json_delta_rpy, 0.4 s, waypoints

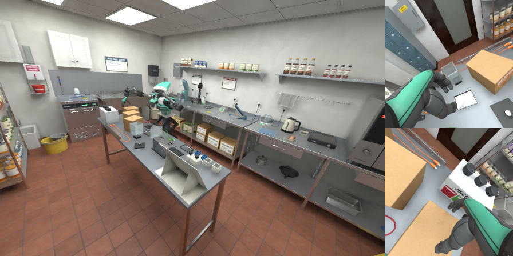R 523 -276 1075, -33 -1 -94, 94 3 -33, 90, tips 15 -6 124, 24 100 125, 6 100 125, -10 40 66, -21 39 60. L 473 375 1194, 2 -13 -99, -99 -17 0, 31, tips 15 -24 124, 24 -69 126, 6 -69 125, -10 -40 66, -22 -39 60. Base. Camera 1372 1922 1679, -68 -62 -38, -70 71 9

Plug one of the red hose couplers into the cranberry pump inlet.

{"right": {"position": {"x": 9.2, "y": 0.7, "z": -40.3}, "rotation": {"roll": 0.0, "pitch": -0.4, "yaw": 0.0}, "thumb": {"thumb_x": 0.0, "thumb_y": 0.2, "thumb_z": -0.1}, "index": {"index_x": 0.0, "index_y": -0.1, "index_z": 0.0}, "middle": {"middle_x": 0.0, "middle_y": -0.2, "middle_z": 0.0}, "ring": {"ring_x": -0.1, "ring_y": 0.1, "ring_z": -0.3}, "little": {"little_x": 0.3, "little_y": 0.0, "little_z": 0.0}}, "left": {"position": {"x": -0.8, "y": -0.2, "z": 0.5}, "thumb": {"thumb_x": 0.1, "thumb_y": 0.6, "thumb_z": 0.2}, "index": {"index_x": 0.2, "index_y": 0.3, "index_z": 0.1}, "middle": {"middle_x": 0.0, "middle_y": -0.2, "middle_z": 0.1}, "ring": {"ring_x": 0.0, "ring_y": 0.0, "ring_z": 0.2}, "little": {"little_x": 0.2, "little_y": -0.1, "little_z": 0.0}}}
